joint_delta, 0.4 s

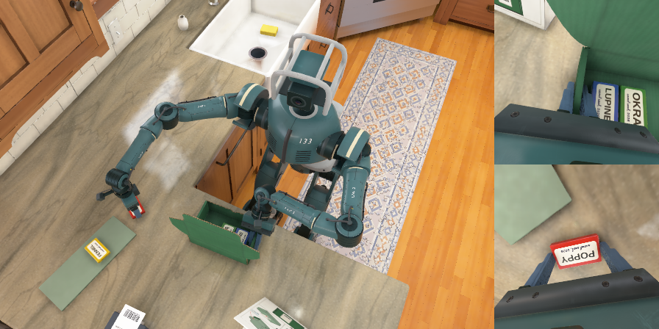R joints 100 47 -108 55 -78 86 -148, 571 -428 19, 0 0 -100, -43 -90 0, 85. L joints 95 22 -99 116 53 -94 101, 476 60 34, 63 14 -76, 14 -99 -7, 12. Torso joints 347. Base. Camera 916 343 1402, -45 -30 -84, -53 85 -2

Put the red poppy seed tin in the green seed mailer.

R542490512495501553507495 L480486478481483502503497 T499 B500500500
